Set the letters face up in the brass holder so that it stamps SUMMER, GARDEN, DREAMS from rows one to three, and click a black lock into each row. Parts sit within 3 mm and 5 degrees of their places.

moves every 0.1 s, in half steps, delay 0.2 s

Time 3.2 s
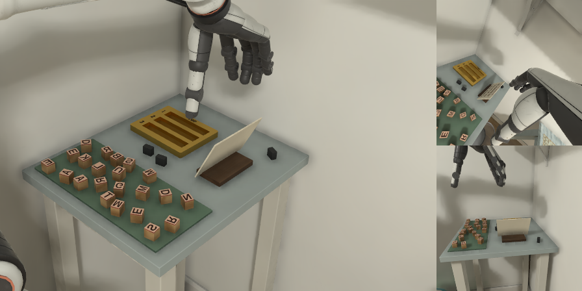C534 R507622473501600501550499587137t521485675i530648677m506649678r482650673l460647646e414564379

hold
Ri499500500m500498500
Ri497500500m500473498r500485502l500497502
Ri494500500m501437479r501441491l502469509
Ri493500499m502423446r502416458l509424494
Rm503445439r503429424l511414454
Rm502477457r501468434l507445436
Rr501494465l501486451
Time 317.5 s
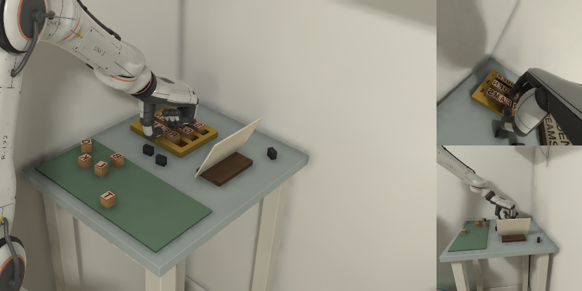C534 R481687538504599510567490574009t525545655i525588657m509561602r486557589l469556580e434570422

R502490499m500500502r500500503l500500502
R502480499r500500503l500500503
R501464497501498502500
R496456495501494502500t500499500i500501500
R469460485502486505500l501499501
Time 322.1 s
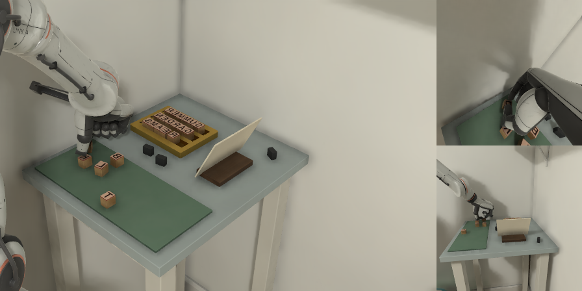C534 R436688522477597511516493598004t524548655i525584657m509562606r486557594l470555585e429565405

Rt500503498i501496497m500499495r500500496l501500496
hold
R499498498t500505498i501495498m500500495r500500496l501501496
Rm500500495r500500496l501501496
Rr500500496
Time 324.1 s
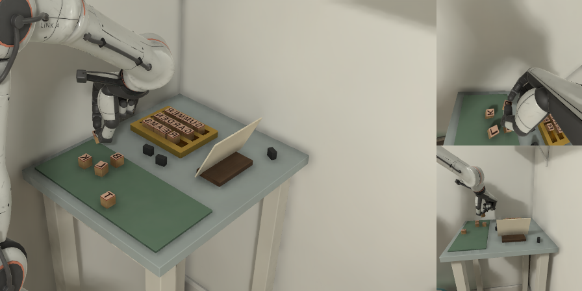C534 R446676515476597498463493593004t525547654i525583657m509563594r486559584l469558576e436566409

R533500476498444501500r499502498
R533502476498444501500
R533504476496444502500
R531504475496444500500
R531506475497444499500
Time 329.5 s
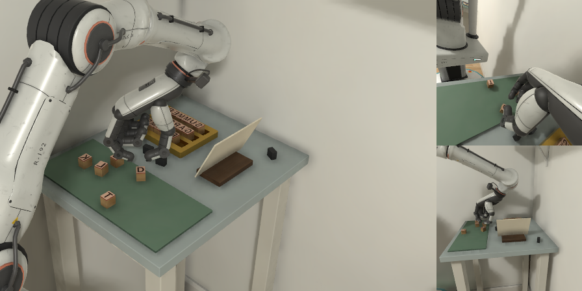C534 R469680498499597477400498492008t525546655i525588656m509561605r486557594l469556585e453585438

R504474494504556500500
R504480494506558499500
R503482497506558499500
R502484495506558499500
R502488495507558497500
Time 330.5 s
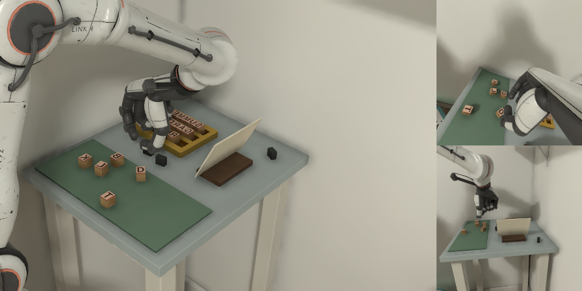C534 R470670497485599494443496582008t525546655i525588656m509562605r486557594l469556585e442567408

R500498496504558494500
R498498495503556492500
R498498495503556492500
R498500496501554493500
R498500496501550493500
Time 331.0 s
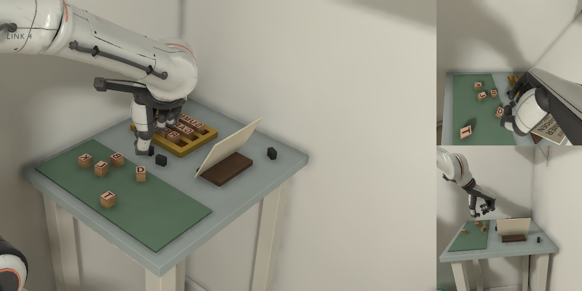C534 R470669497488599504495495600008t525546655i525588656m509562605r486557594l469556585e428563391

R498500496501542493500
R497500499500534496500
R498502501500530496500
R500502500500526496500
R497502499498524496500
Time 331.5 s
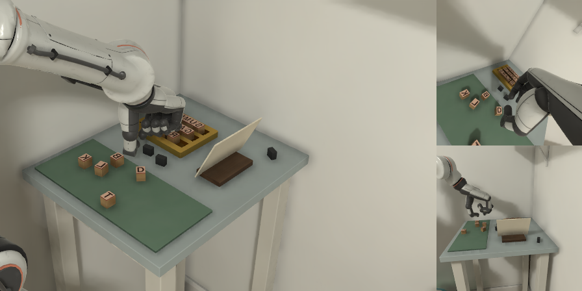C534 R470670497494599509535494593008t525546655i525588656m509562605r486557594l469556585e420563380

R497500499498522496500
R499502498499522498500
R499502498499522498500
R500504500499524498500
R500504500498528496500
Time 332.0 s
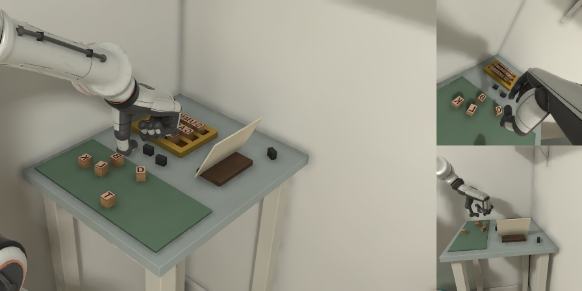C534 R470670496497600509555494583008t525546655i525588656m509562605r486557594l469556585e419563376

R500506500497532497500
R500506500497538497500
R500508500497544497500
R500512500498550496500
R500518500496554495500
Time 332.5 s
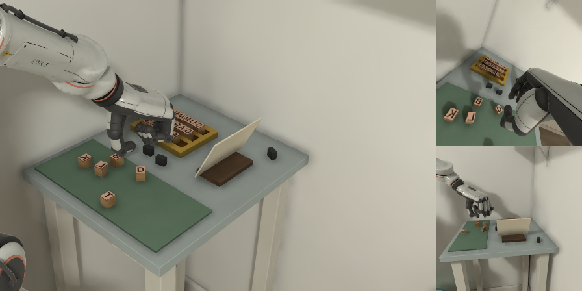C534 R469672496501600507578494563008t525546655i525588656m509562605r486557594l469556585e421563378

R500524500494552496500
R499526503495546498500
R500528500497534499500
R500528500497522499500
R501522497498512501500
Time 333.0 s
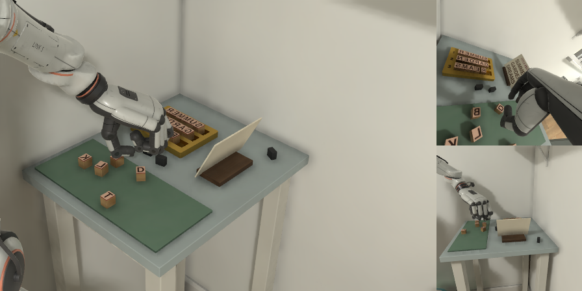C534 R470677497506600503597493522008t525546655i525588656m509562605r486557594l469556585e425563393

R501514497498506501500
R501506497
hold
R499500498
hold
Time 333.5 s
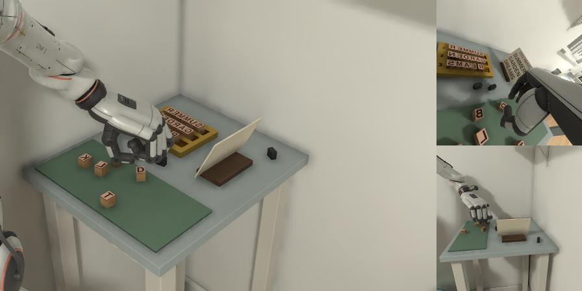C534 R470682497506600501599494514008t525546655i525588656m509562605r486557594l469556585e425564400

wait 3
R502502499
R502508499
R501514497
R501518497
R502518499
R500516500
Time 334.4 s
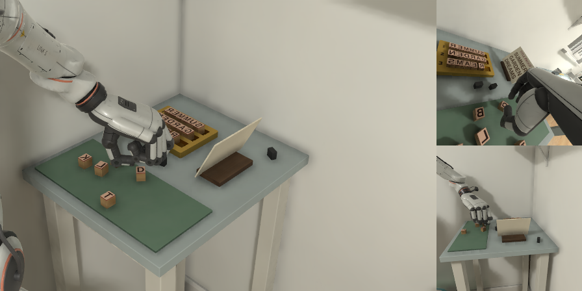C534 R470684497506600501599494514008t525546655i525588656m509562605r486557594l469556585e425564402

R499512498
R499506498
hold
R502500499
Rt500503500i500497500
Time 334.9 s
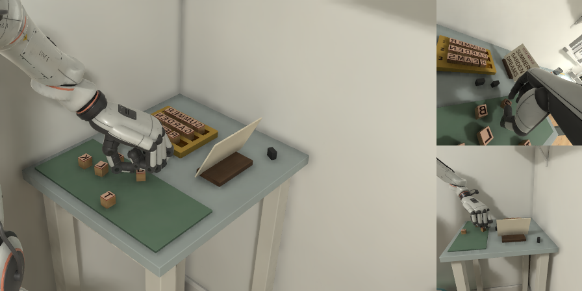C534 R470688497506600501599494514008t525546655i525588656m509562605r486557594l469556585e425564404

Rt500505500i500495500
hold
Rt500503500i501495500
Rt500500499i500498499
Rt500502498i500497498m500500497r500501497l501500497
Rt500503497i500496497m500499495r500500496l501501496
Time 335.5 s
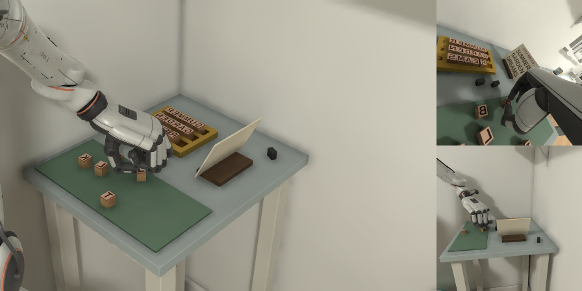C534 R470688497506600501599494514003t524549655i525584657m509562605r486557594l469556585e426564404

Rt501505498i501495498r500500496
Rm500500495r500500496l501501496
Rm500500495r500500496
Rr500501496l501501497
R499498498m500500496r500501496l500501497
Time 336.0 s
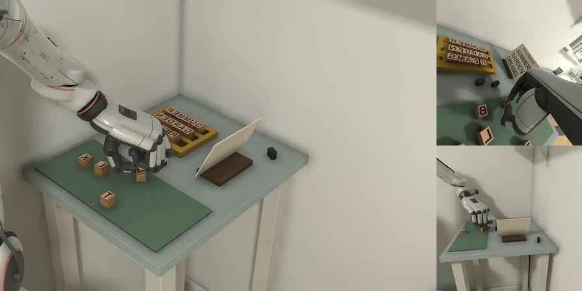C534 R470688497506600501599494514003t525548655i526584657m509561600r486557589l470557580e426564405

R499490498m500500496r500501496l500501497
R501478497
R502464499t500505498m500501496r499501496l500501497
R503456501500496500500
R506458508500480500500
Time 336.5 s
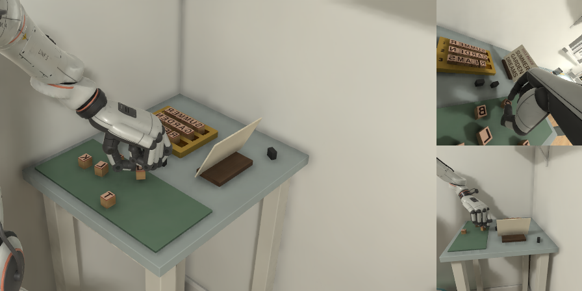C534 R470686497506600501599494514003t525548655i526584657m509561593r486558583l470558575e425564403

R512470517499464498500m500502498r500502499l500500499
R514480522499452498500
R516486526499446498500
R519488527501444497500
R517490528501446497500
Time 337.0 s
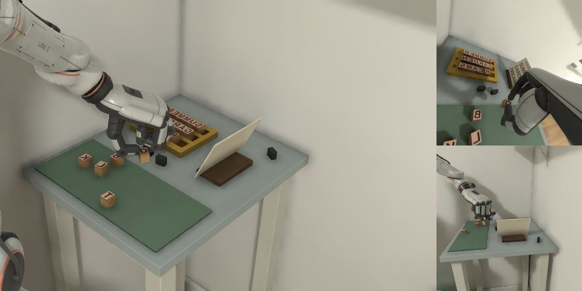C534 R472677500507600502592493537004t524548655i526584657m509564589r486560580l469559573e425563394

R515494524501450497500
R514494522502452499500
R513496518502458499500
R512496517504468498500
R510498513504474498500
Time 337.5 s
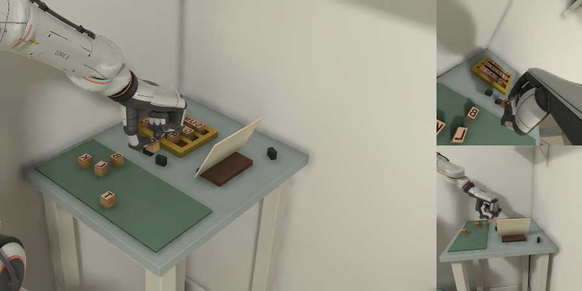C534 R476675508508600504563492577004t524548655i526584657m509564589r486560580l469559573e426563392

R509496511502478499500
R509496509502480499500
R506498508503482501500
R506500508502482499500
R506500508500480500500
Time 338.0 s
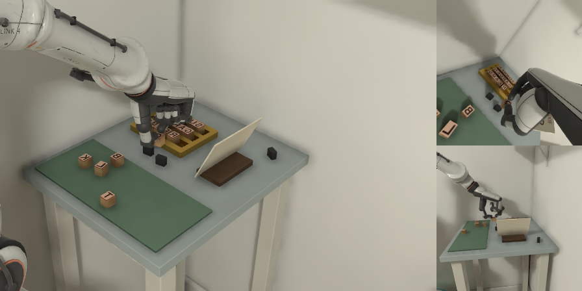C534 R479674512509599507541490591004t524548655i526584657m509564589r486560580l469559573e427563394

R506500508500478500500
R507498510502478499500
R508498512502474499500
R509498516502470499500
R512500517502464499500
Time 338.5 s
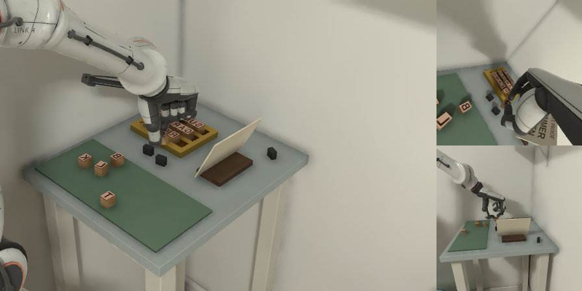C534 R481675515508599508523490597004t524548655i526584657m509564589r486560580l469559573e430563397

R514500522502456499500
R518500525502448499500
R519502527502444499500
R519504527502444499500
R519508527503444501500
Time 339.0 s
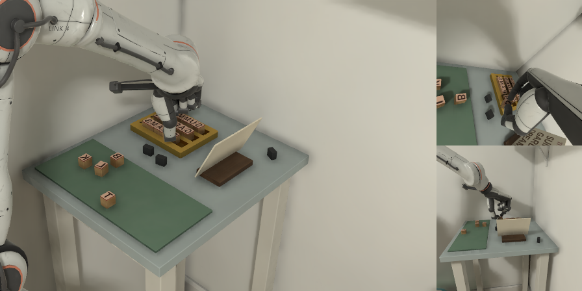C534 R484675521506599512486489598004t524548655i526584657m509564589r486560580l469559573e438566407

R520510524503446501500
R516512521503454501500
R513512518501460502500
R510512513500470500500
R508512507500480500500
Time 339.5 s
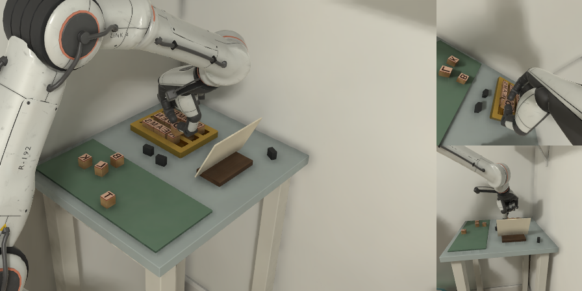C534 R489677529501599516440488579004t524548655i526584657m509564589r486560580l469559573e453576423

R503508503500490500500
R501506502500496500500
R500504500
hold
hold
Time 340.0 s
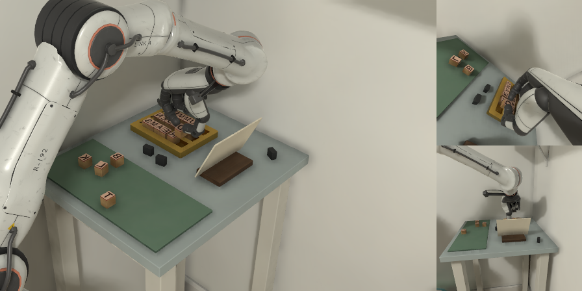C534 R490680531498599515427488567004t524548655i526584657m509564589r486560580l469559573e459582429

hold
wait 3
R500502500500498504500
R500508500501498506500
R499516498505500502500
R496518495508500494500
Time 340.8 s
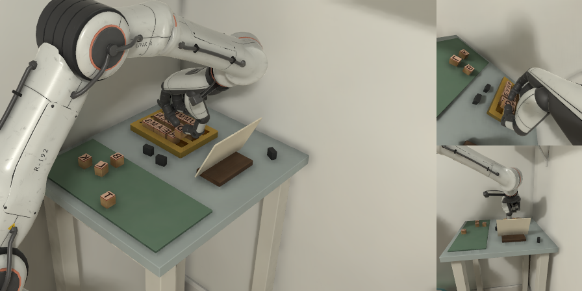C534 R490680531497599515427487567004t524548655i526584657m509564589r486560580l469559573e459582430

R496514495506500495500
R498510496
R501506497
hold
R497498497
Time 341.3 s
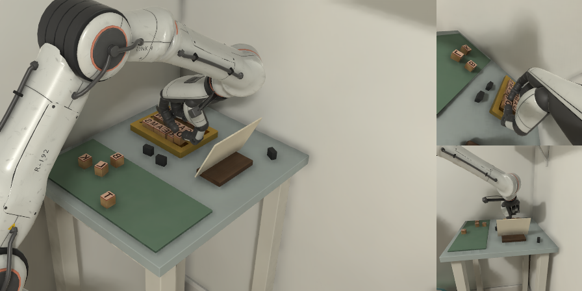C534 R490685531498598519426485566004t524548655i526584657m509564589r486560580l469559573e459582430

R496498495
R498498495498500501500
R499498498495500504500
R503500501491500509500
R503502503487500510500
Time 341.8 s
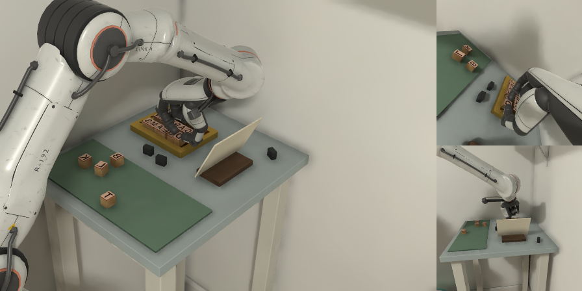C534 R490685531498598519426486566004t524548655i526584657m509564589r486560580l469559573e459582429

R503504503487498510500
R501504502493498508500
R499504503497500503500
R498500505
R496498506
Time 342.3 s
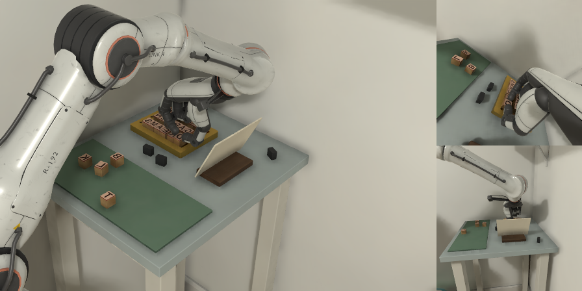C534 R490686531489599510427486567004t524548655i526584657m509564589r486560580l469559573e463588434

R493500503
R495500502
R496498502502500499500
R496498502t502505498r499501499
hold
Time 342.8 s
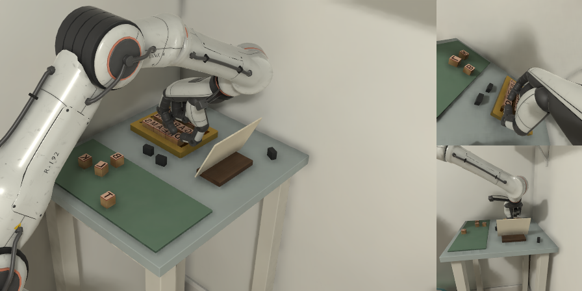C534 R489687533489599509427486567004t524548655i526584657m509564589r486560580l469559573e463588435

hold
hold
Rt500502499i500498499
Rt499500500i500500499
Rt500499500i500501500
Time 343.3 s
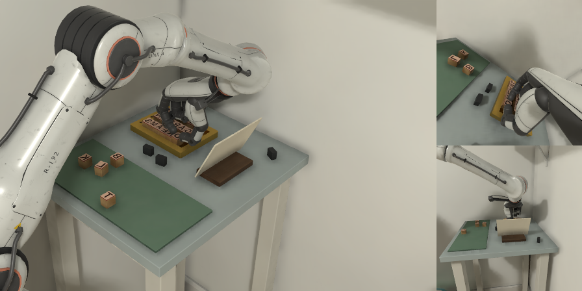C534 R489687533490599510427486567004t525548655i526584657m509564589r485561579l469559572e463588435

Rt500498500i500502500
hold
Rt500499500i500502500m500498507r500498506l501497504
Rm500499508r500498505l501496505
Rm500499508r500497510l501498508
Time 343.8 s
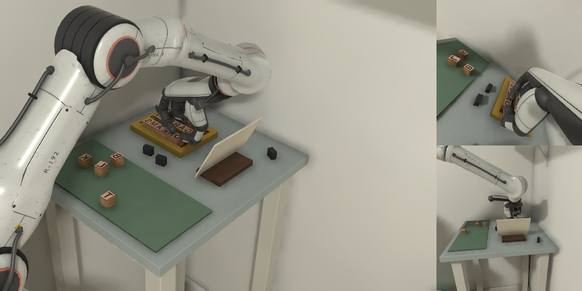C534 R488687533489599510427486567007t525546655i525585657m509564589r485561579l469559573e463588435

Rm500500509l501499505
Rm500500508r500500505
Rm500499505r500500503l501500502
R499494498m500500503r500500503l501500503
R497486499
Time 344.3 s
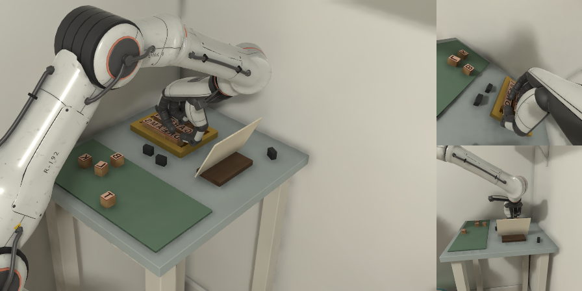C534 R488687533489599510427486567007t525546655i525587657m509562603r486558590l469555581e463588435

R496472500r500500502l500500502
R495458502500504500500
R495452498499514498500t500497500i499503500
R495454489499530498500
R493460485500542500500i499503500l501500500
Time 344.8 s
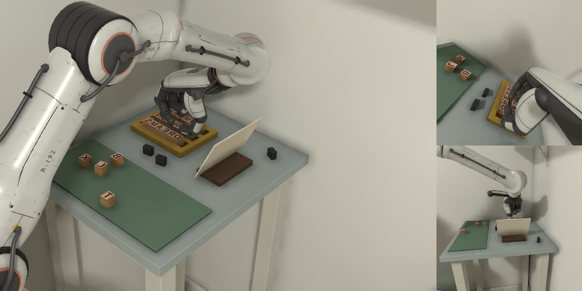C534 R488680534490599510429486569007t525546655i525587657m509562605r486557594l469555584e461586434

R493468484500550500500
R493478484499554498500
R492482482499556498500
R492486482499556498500
R492490482498556496500
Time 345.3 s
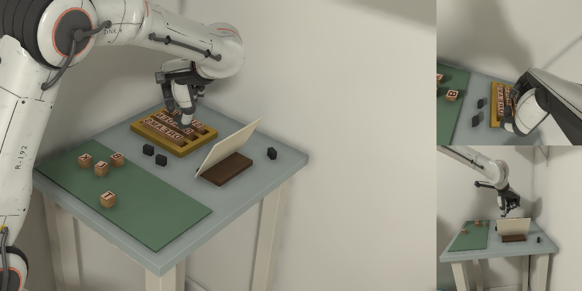C534 R486672530495599512465487593011t525544655i525590657m509562605r486558594l470555584e450573420

R493492484498552496500
R493494485499548498500
R494496487499542498500
R495496489499536498500
R494496492498530496500
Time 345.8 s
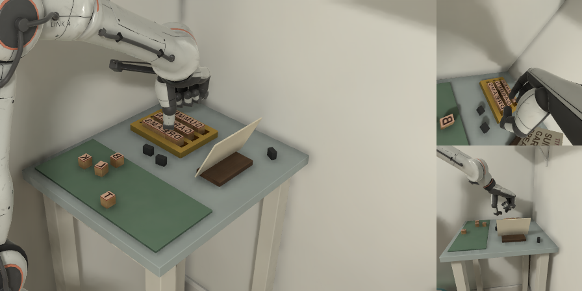C534 R485670526500599512514488598011t525544655i525590657m509562605r486558594l470555584e437566407

R495498494498526496500
R497500493499524498500
R497498493500522500500
R497498493498520501500
R497500493497520499500
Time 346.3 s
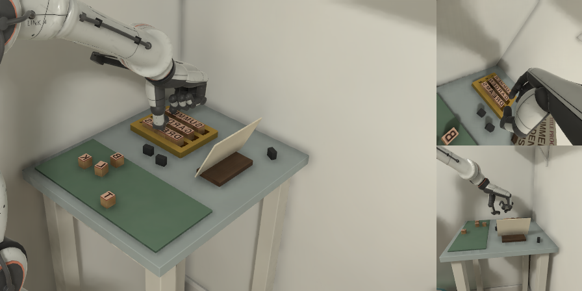C534 R484669524504599511540488591011t525544655i525590657m509562605r486558594l470555584e432564402

R497500493497524499500
R497500493498528501500
R499500492500530500500
R496500491499538498500
R495500489497544499500
